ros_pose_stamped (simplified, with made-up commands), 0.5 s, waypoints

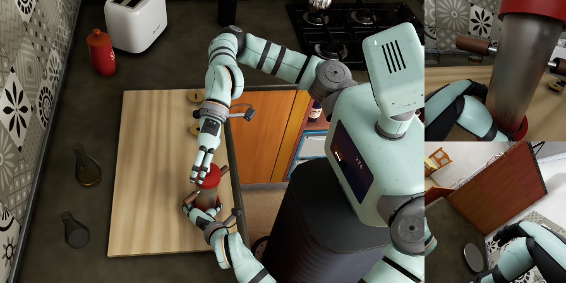R 493 12 1206, 31 36 -88, 38 80 46, 68, tips 17 -2 104, 18 78 105, 3 78 105. L 468 -49 946, -36 -76 -54, -91 42 0, 72, tips 13 6 105, 18 -78 105, 5 -79 106. Base. Camera 595 449 1868, -17 -60 -78, -97 22 4
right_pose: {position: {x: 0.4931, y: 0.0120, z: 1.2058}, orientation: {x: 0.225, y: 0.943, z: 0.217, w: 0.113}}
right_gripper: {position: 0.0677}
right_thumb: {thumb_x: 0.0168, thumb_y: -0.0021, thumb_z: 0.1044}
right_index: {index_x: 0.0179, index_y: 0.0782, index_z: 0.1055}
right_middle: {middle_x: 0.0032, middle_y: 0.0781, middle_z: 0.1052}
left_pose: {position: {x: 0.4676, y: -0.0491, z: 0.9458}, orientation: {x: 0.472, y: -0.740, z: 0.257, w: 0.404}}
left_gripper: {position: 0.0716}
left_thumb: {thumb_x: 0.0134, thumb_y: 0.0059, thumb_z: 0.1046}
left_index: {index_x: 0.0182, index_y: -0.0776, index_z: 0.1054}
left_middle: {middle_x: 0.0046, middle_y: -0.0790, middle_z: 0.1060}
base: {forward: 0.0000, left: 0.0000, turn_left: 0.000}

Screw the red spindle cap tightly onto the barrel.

right_pose: {position: {x: 0.4906, y: -0.0493, z: 1.2009}, orientation: {x: 0.115, y: 0.970, z: 0.188, w: 0.100}}
right_gripper: {position: 0.0632}
right_thumb: {thumb_x: 0.0111, thumb_y: 0.0016, thumb_z: 0.1040}
right_index: {index_x: 0.0179, index_y: 0.0784, index_z: 0.1054}
right_middle: {middle_x: 0.0032, middle_y: 0.0777, middle_z: 0.1052}
left_pose: {position: {x: 0.4672, y: -0.0495, z: 0.9414}, orientation: {x: 0.472, y: -0.740, z: 0.258, w: 0.404}}
left_gripper: {position: 0.0563}
left_thumb: {thumb_x: 0.0106, thumb_y: -0.0363, thumb_z: 0.1036}
left_index: {index_x: 0.0172, index_y: -0.0485, index_z: 0.1016}
left_middle: {middle_x: 0.0025, middle_y: -0.0632, middle_z: 0.1040}
base: {forward: 0.0001, left: 0.0000, turn_left: 0.000}
